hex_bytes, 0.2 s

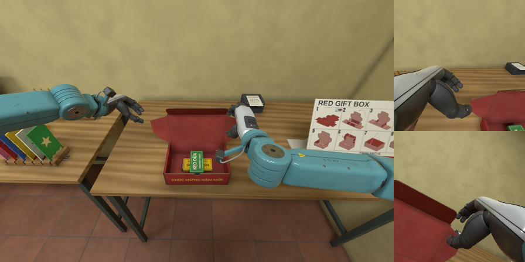R 107 326 403, -18 71 68, 16 -66 73, 46, tips 15 17 124, 21 78 125, 5 78 125. L -210 355 483, 62 76 17, 27 0 -96, 46, tips 15 -17 124, 21 -77 125, 4 -77 126. Base. Head 0 42. Camera 592, 0 67 74, 100 0 0

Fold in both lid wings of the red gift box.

5D08807FCA3393696584680080080080080080080080080080080080080080080085F800800800800800800800800800800800800800800
